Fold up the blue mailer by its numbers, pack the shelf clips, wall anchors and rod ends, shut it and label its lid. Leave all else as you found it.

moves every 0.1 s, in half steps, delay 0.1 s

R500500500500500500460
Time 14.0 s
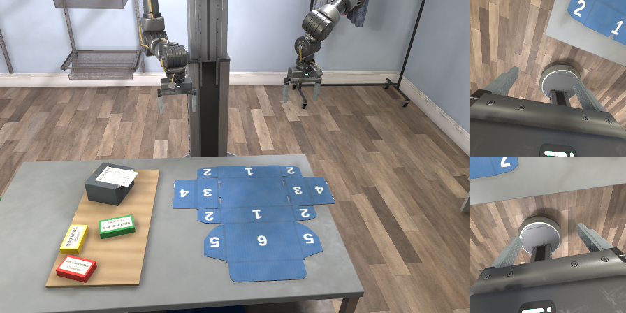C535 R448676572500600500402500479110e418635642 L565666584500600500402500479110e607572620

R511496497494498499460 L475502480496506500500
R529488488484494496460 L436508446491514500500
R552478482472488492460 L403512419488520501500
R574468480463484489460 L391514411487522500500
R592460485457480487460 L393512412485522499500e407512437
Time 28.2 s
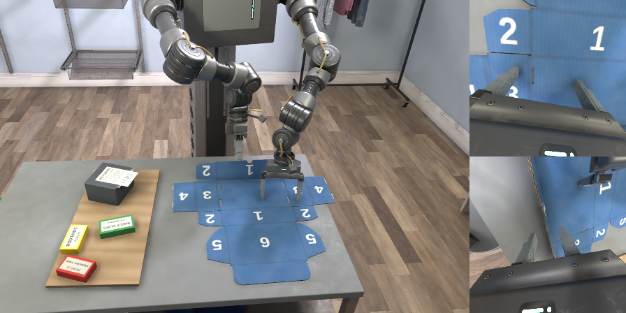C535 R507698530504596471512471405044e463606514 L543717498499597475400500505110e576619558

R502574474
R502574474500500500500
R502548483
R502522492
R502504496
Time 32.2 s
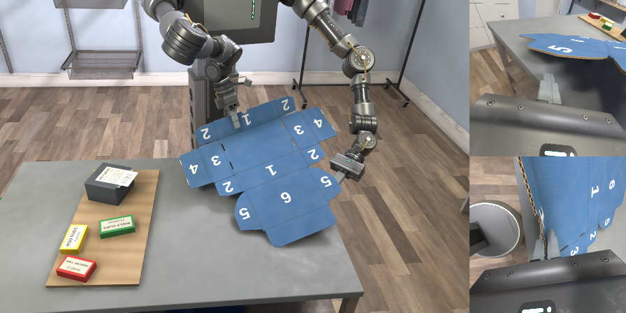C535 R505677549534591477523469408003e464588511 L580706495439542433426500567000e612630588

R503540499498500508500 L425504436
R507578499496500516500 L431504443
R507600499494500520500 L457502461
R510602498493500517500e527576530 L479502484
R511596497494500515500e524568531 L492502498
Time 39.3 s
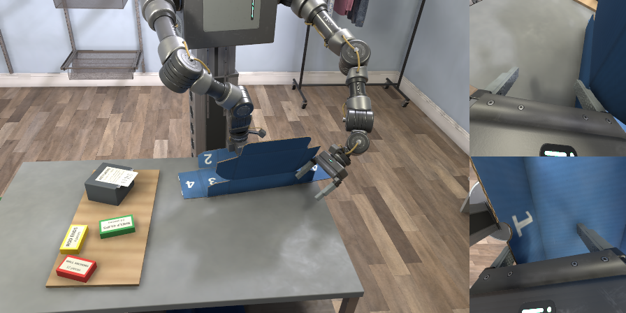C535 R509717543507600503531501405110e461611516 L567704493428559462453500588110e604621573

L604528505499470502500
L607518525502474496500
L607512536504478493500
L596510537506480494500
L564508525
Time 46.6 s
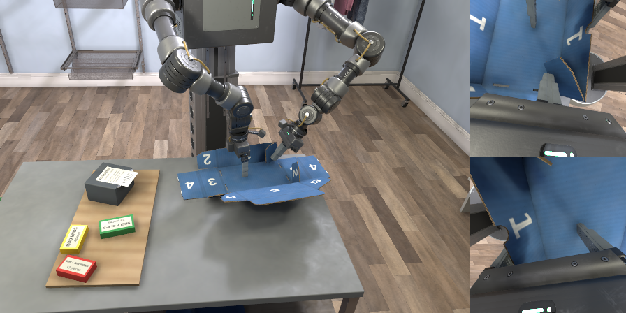C535 R509717542507600503531501405110e461611516 L543710547445582486476500597000e621612584

L576490511503472495500
L568492520504468493500e545482551
L545496517503478495500
hold
L504502497500498500500
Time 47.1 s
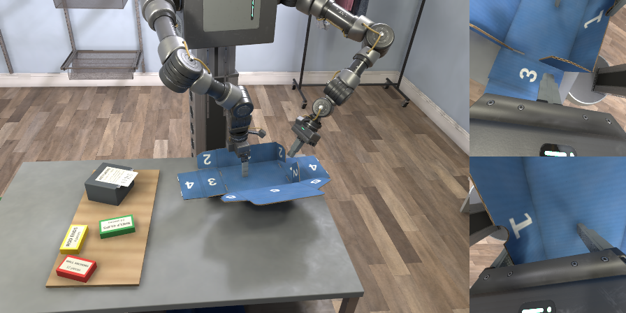C535 R509717542507600503531500405110e461612516 L557708550452585478458500591000e630609593

hold
hold
hold
L498474490507506488540
L496446482511512474540
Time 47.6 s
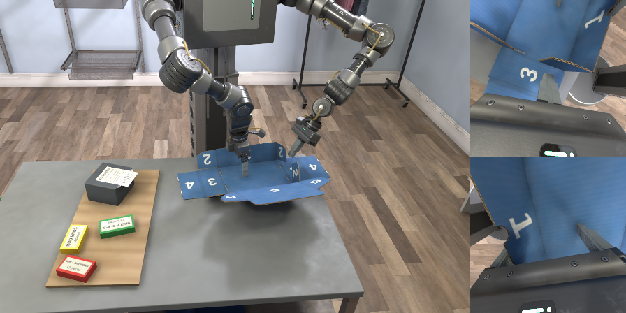C535 R509717542507600503531500405110e461612516 L557707550453586479459500591000e629608592

L484430474513514466540
L474440482514514465540
L453460491511512470540e423450401
L436480500508510477540e413470409
L426494508508508481540
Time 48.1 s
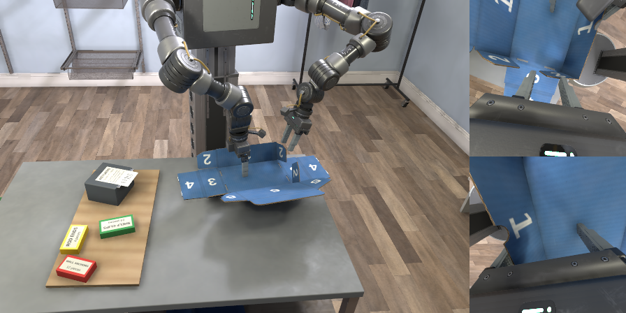C535 R509717542507600503531501405110e461612516 L548694547475596491468501595061e615595570

L424496507507506483540
L421498508506506485535
L426504506505506487500
L446526503
L470548498
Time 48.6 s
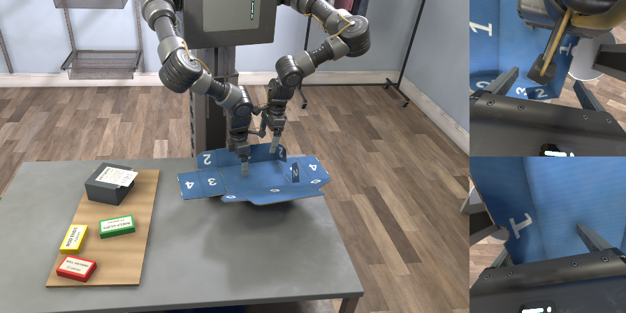C535 R509717542507600503531501405110e461612516 L530695549486599496473500596110e593596556

L493562492
L505562482500500500500e486536504
L512566461
L516568443
L515562449
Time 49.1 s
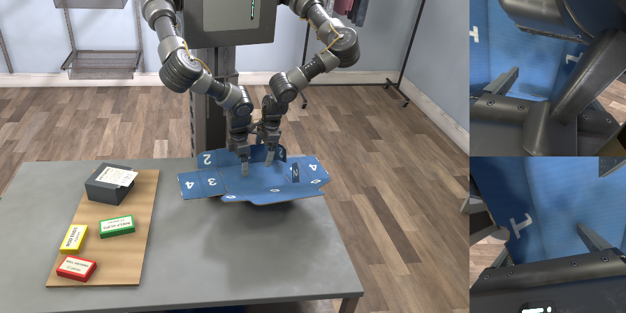C535 R509717542507600503531501405110e461612516 L530711543487599497473500596110e588606557

L511548467
L505536487
L503528495
L504520497
hold
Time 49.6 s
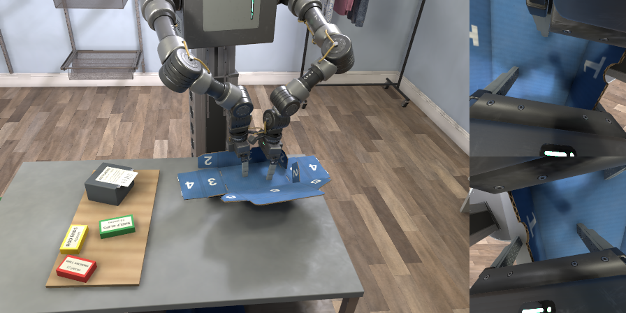C535 R509717542507600503531500405110e461612516 L531717539487599494473502596110e586610558

L504518497
hold
hold
R497460510511496501460
R488406510509498500460e483428468
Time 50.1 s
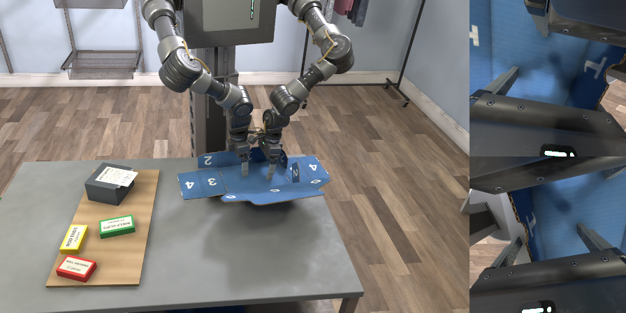C535 R509715544507600504532502405110e460611515 L531717539487599494473502596110e586611558

R466374496497504492460
R438386485485512481500
R412422460479522466500
R400456436482528457500e280494479
R398482419490530454460e237512510
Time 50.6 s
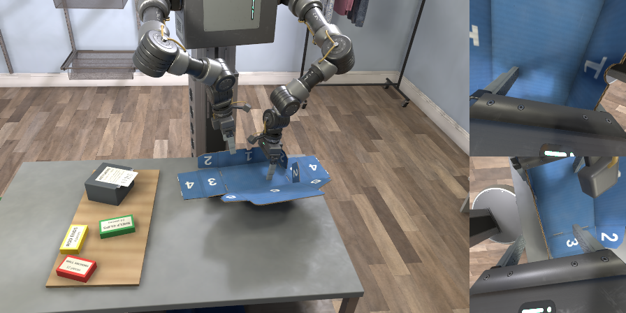C535 R494692538526596492519487403080e433597506 L531717539487599494473502596110e586611558

R404492411497530455460e231520548
R417510400505526455460e263524576
R430528384513520455460
R442544370515516454463
R451554366518514453500
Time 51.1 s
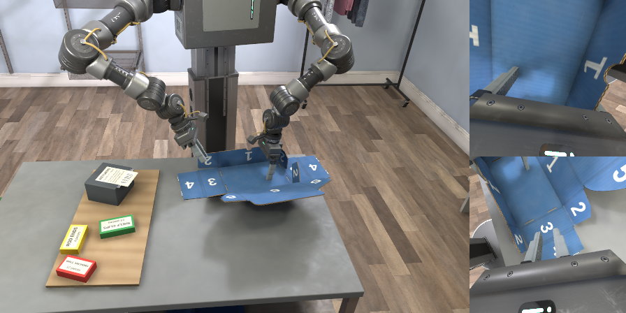C535 R474695513558581489494490401008e383602520 L531717539487599494473502596110e586610558

R474562378515510463500
R500568389510506472500
R534570410505502482500e575562483
R556568428
R573548460
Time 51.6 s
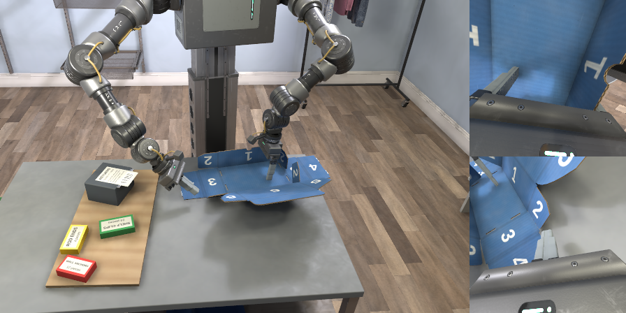C535 R476710488574567492490500401000e392615521 L531717539487599494473502596110e586611558

R578524494501502498500
R562498528
R539482555
R529468570
R525466572
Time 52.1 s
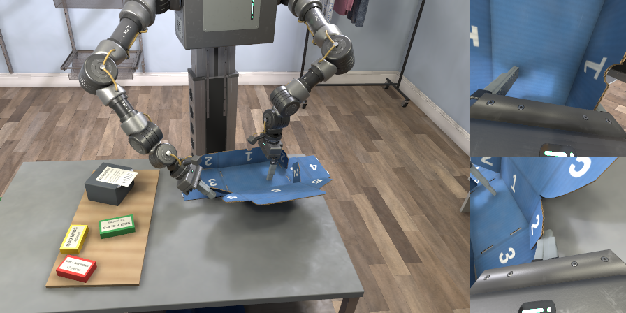C535 R487709495574567491489500401000e396618520 L531717538488599494473502596110e586610558

R541472569502500501500e497490496
R556482557501502503500
R572498540501506503500
R578514523502510505500
R575528503503512508500
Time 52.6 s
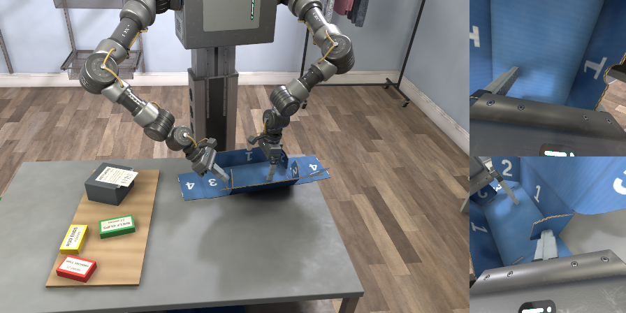C535 R501706508572568489485500401000e402619519 L531717538488599494473502596110e586610558

R564536486503512511500
R542530481503510508500
hold
R480492503499496497500e481486497
R443472513498488495500e439468500
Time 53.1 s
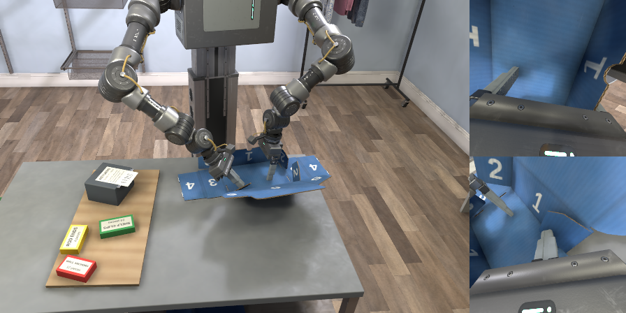C535 R509710507569571486480500402000e411623518 L531717538487599494473502596110e586610558

R416466505498480495500e418456502
R408476490500472496500e424454503
R407490496501472498500
R406504520503476504500
R408514553502482505500
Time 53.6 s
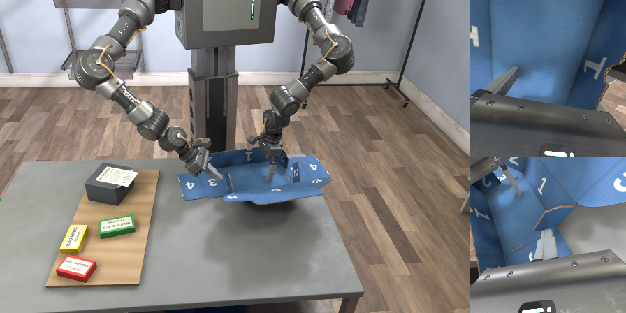C535 R487705509571570499499500400000e393613519 L531717538487599494473502596110e586610558

R410518572501486507500
R414520586500488509500e438488531
R418518588500490509500e443486531
R434516594502496510500e451496533
R452512604501504512500e455508537
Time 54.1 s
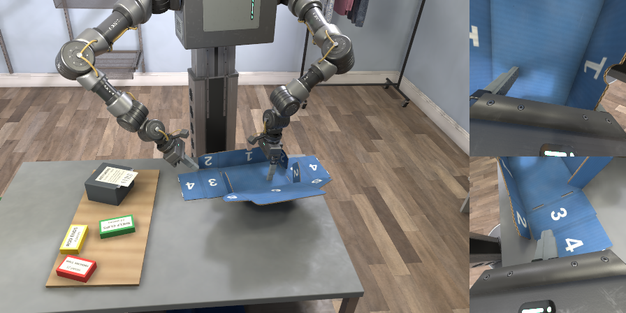C535 R466709530566575505508500400000e378610527 L531717538487599494473502596110e586610558

R492508596501508512500e483522523
R530506572500508509500e516532504
R558504526500500504500e545526479
R563504484501492503500
R554504449502482501500
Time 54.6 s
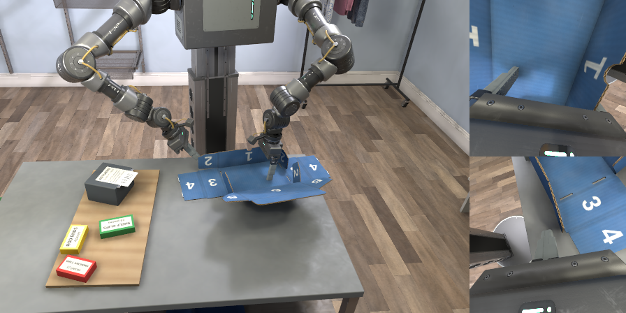C535 R472710543562579503506500400000e382615527 L531717538487599494473502596110e586610558

R541504431502478501500
R541504431501478503500
R552508439500484504500
R567510459499488506500
R577512479498488504500e586508471
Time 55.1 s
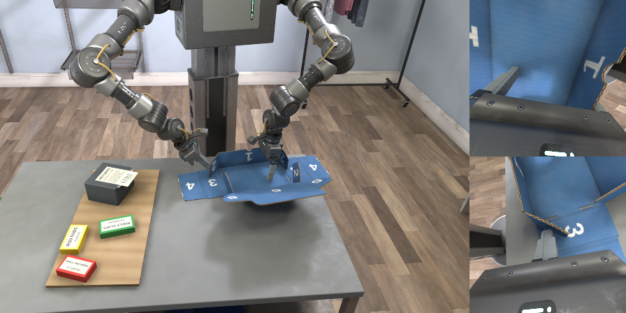C535 R484711530558580513521500402000e397613518 L531717538488599494473502596110e586610558

R579510505498488504500e586508475
R571510528498486504500
R557508546500488504500
R540506553501488503500
R521504541
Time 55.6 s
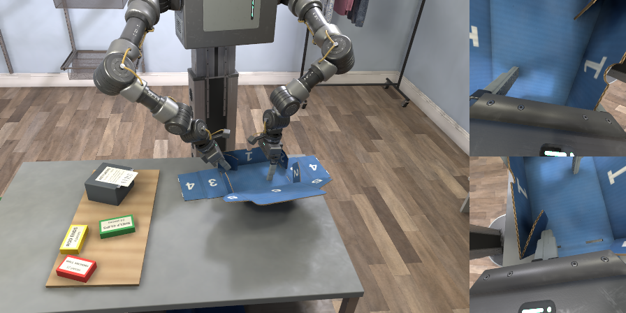C535 R500713537555582518532500405000e414616514 L531717538487599494473502596110e586610558

R509502518500496500500
R493502487500502500500
R479502459500506500500
R458500442499514502500
R446496444500518504500
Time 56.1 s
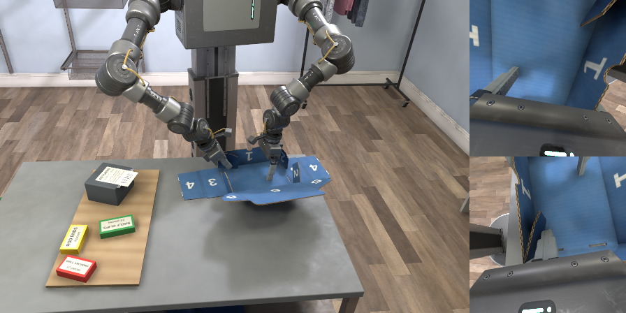C535 R497713533555582516529499404000e411616514 L531717538487599494473502596110e586610558

R435494461499526506500e440478507
R430490474499532506500
R444492486499526506500
R472496492500514504500
hold
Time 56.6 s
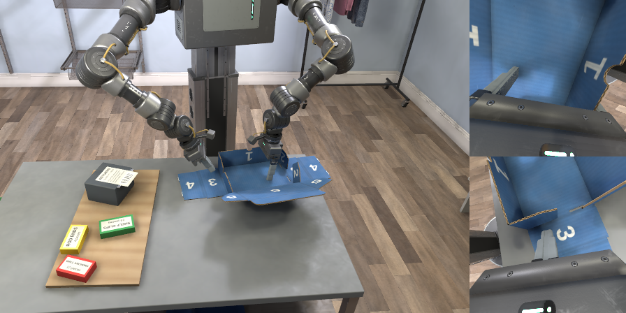C535 R483710527553585505510499400000e398612517 L531717538488599494473502596110e586610558

hold
hold
hold
hold
R501504498
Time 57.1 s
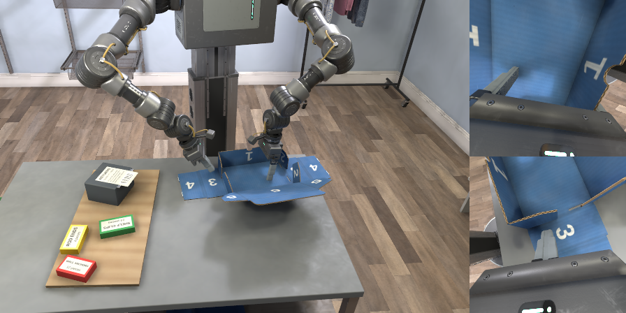C535 R483710527553585505510500400000e398612516 L531717538487599494473502596110e586610558

hold
hold
hold
R498472483503524508540
R496444469506548519540
R499424459505564525540e530442468
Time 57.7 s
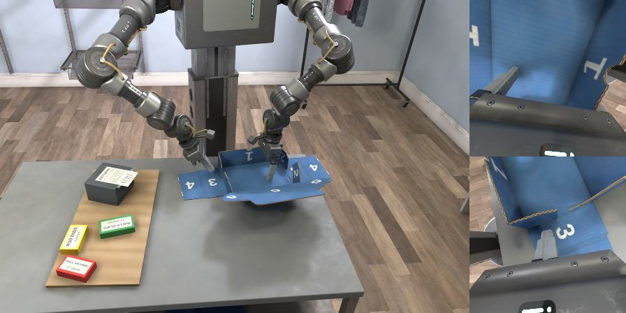C535 R483707526550586501500501400000e398609515 L531717538487599494473502596110e586610558

R501430460506566528540
R510444455510564523532
R519460451517564520500
R527478449524564515500
R533490445527564512500e571476481
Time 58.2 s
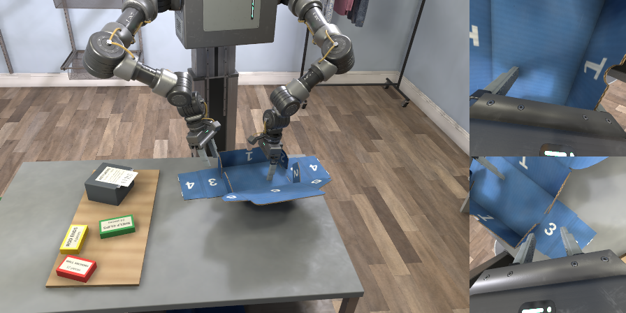C535 R485693516529595487448505415050e413597508 L531717538487599494473502596110e586610558

R539496444528566510500e573484486
R542500443527562510500e568492491
R535518455521548507500e553512498
R526540468514532503500e541526504
R517560484508516502500
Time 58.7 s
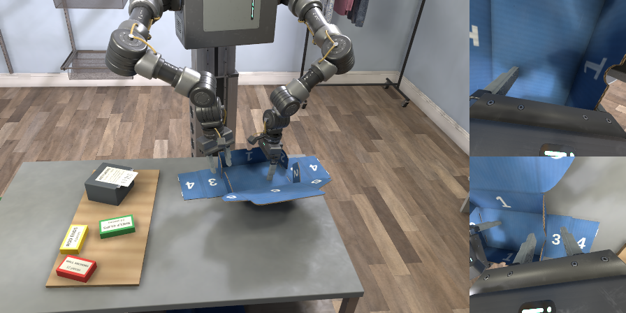C535 R493694504518598497414514451050e428598506 L531717538487599494473502596110e586610558

R515572490
R514578494
R514574496
R511550497
R504522497
